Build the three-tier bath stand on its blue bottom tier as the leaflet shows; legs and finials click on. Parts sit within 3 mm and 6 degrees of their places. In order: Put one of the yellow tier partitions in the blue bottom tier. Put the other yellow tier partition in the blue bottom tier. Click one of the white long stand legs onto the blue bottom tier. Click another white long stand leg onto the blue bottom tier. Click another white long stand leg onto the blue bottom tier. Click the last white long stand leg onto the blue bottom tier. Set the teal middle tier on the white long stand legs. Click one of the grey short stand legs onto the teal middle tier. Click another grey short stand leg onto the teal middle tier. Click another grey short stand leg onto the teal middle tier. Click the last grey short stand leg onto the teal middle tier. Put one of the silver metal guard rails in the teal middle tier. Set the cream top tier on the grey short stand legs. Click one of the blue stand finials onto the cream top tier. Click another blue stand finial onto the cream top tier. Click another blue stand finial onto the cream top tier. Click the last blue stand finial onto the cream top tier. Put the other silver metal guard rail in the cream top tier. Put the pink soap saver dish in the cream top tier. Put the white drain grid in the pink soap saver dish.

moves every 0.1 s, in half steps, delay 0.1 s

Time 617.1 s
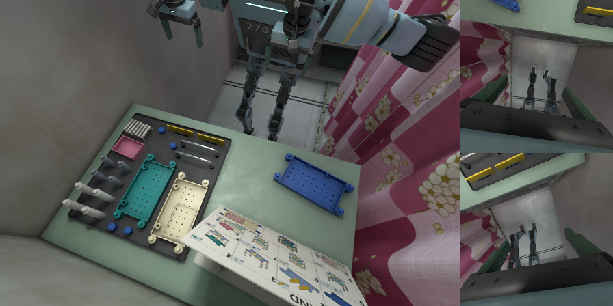C563 R456621422501600500409501542110e431542491 L539624390499600500409499542110e609587363

hold
L495500497499498503500
L485498492496498508500
L474494486492496515500
L464492481489492523500
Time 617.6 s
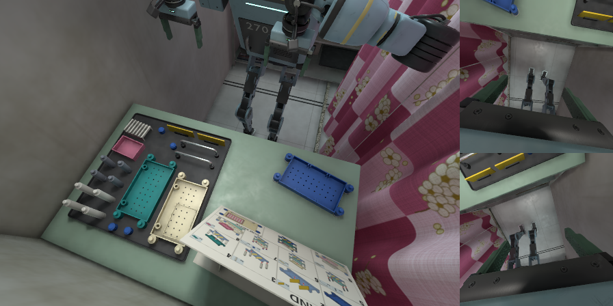C563 R456621422501600500409501542110e431542491 L536624388493600497409495540110e609587363

L454490477486490528500
L447486476487490530500
L445482474488492534500
L444480477489492535500
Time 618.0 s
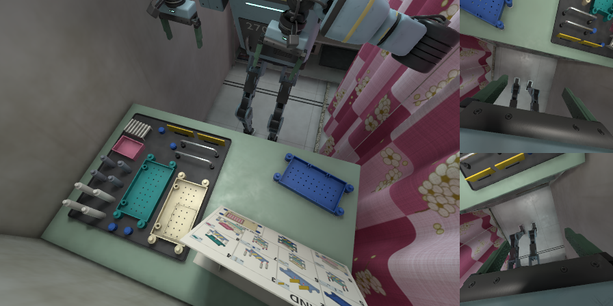C563 R456621422501600500409501542110e431542491 L525621383472595486409478535110e609587363

L446478478489492535500
L445474481491494537500
L447472482493496536500
L450470483494496538500e508512499
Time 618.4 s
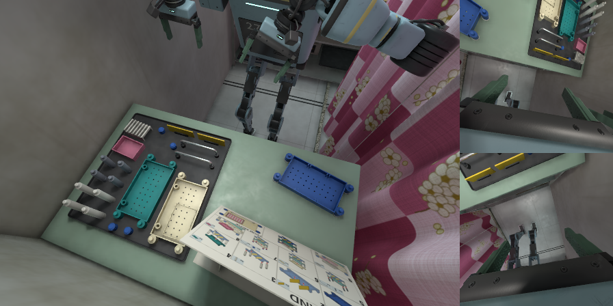C563 R456621422501600500409501542110e431542491 L513615379449583479416457533110e610590362

L451468485494498538500e510512499
L454466488496498537500
L457466491498500537500
L459466493498502539500
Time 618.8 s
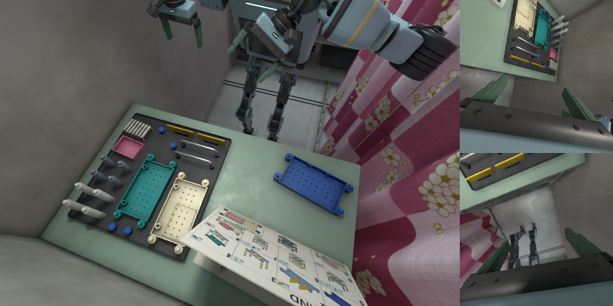C563 R456621422501600500409501542110e431542491 L503608376429566475430437534110e611593361

L462466494498502539500
L466466494500502538500
L471466495500504538500
L475466496500506538500
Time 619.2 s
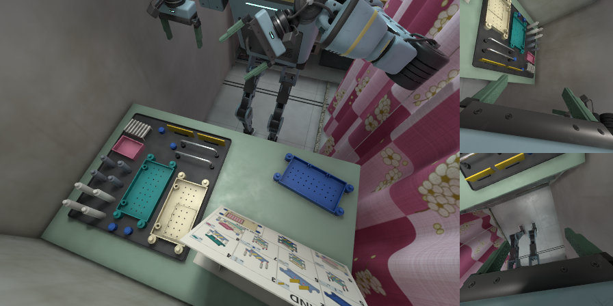C563 R456621422501600500409501542110e431542491 L496601375413543477451420535110e612601361

L480468496500506538500e511538501
L485470499500506538500
L489474499500506538500
L495476497502506537500
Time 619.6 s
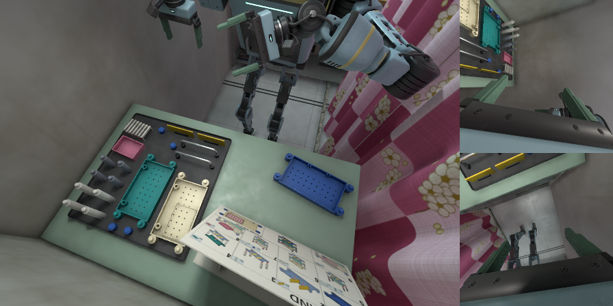C563 R456621422501600500409501542110e431542490 L492594374403517481477410537110e614611361

L501480497502506537500
L508484497500504536500
L516490497500504536500
L522496497500504538500
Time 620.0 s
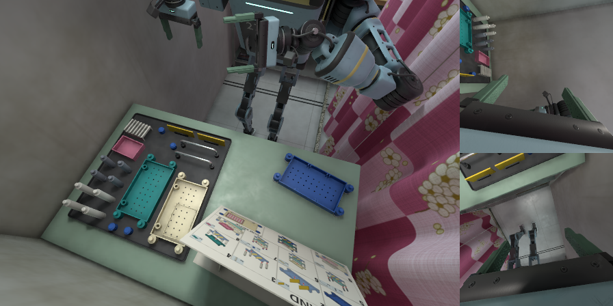C563 R456621422501600500409501542110e431542491 L494591374402490485503407537110e616627363

L530504496498502539500
L539510497498502539500
L548518499498500539500e517618568
L553526501498496537500e516622585
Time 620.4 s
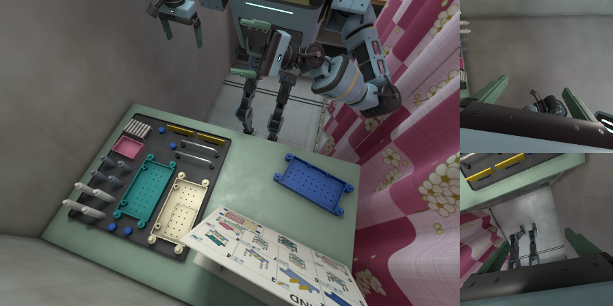C563 R456621422501600500409501542110e431542491 L502593373408463488530413538110e620651374

L558532504497494535500
L565538505498490532500
L570544508497488528500
L577548514496486527500
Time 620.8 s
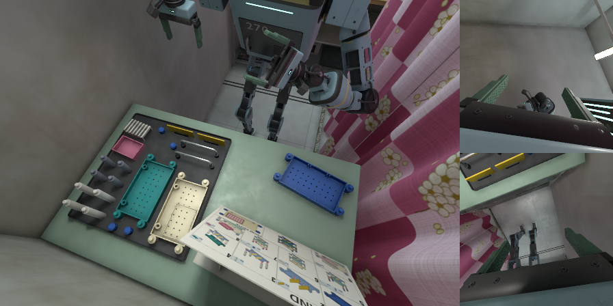C563 R456621422501600500409501542110e431542491 L516601375420443484547422543110e623675399

L580552519496484527500
L585554526496480525500
L587552532497478522500
L589550538496478520500
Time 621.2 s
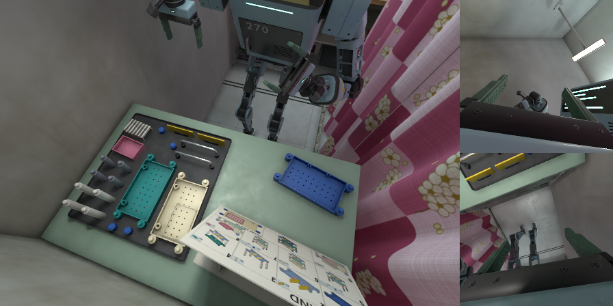C563 R456621422501600500409501542110e431542491 L534612380433429476553433551110e626686436

L590546541496476518500e501492666
L589542544496476514500e499474661
L588536548498474511500e498458651
L584528550498474511500e497450634
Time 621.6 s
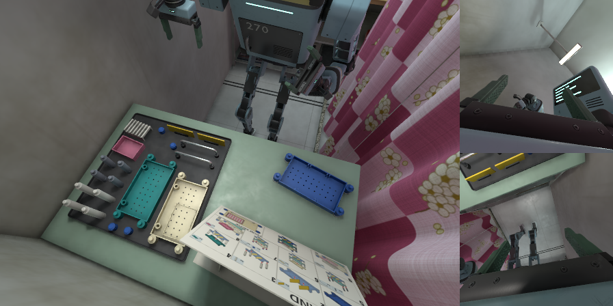C563 R456620422501600500409501542110e431542491 L553622390446422468550440562110e627681470

L577524546497476509500e494446614
L563516536498480507500e493452585
L547510526499486504500e493462559
L526504514499492504500e494480532
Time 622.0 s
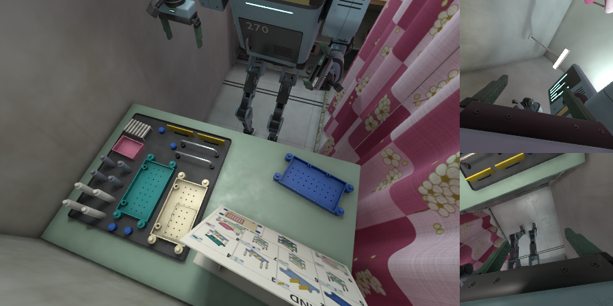C563 R456621422501600500409501542110e431543490 L566626399454420462543443570110e626670490

L510500505499496503500
hold
hold
hold
B505503506
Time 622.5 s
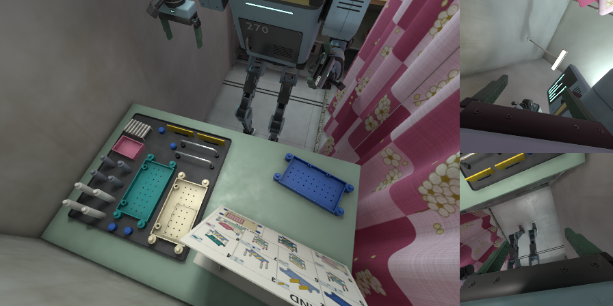C563 R456621422501600500409501542110e431542491 L568626399456419461542443571110e626670491

B515509520
B526516536
B536523550
B544529561
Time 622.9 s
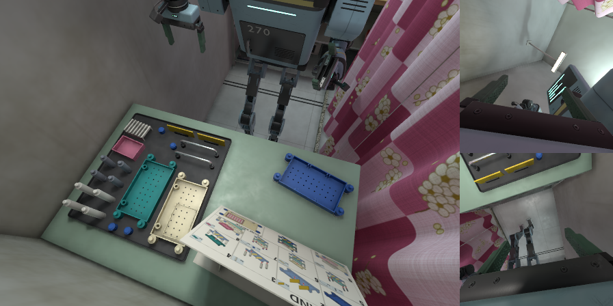C563 R462620407501600500406501535110e432542468 L575626393459419458537443574110e626669487

B549532567
B549533569
B547532566
B542528560
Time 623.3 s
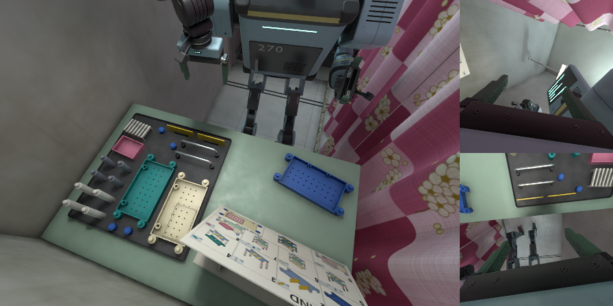C563 R483621366501600500401501516110e442542420 L597626375468419451521443580110e628670479

B535523549
B525516535
B513508519
hold
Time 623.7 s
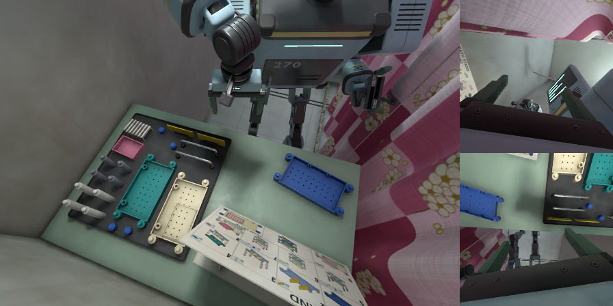C563 R503621342500600501400500502110e452542395 L614626366475419447511443582110e630670474

hold
hold
hold
hold
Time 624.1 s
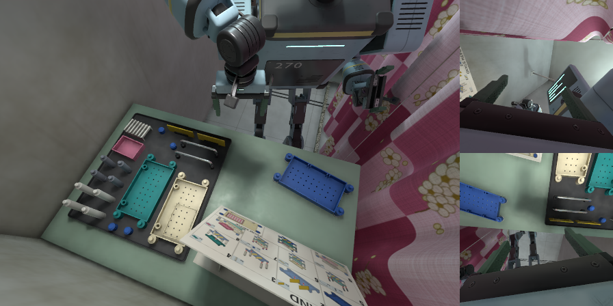C563 R502621344501600500400501502110e452542396 L613626368475419447510443582110e630670475

hold
hold
R491494499496502501500
R481486494490506501500e479510518
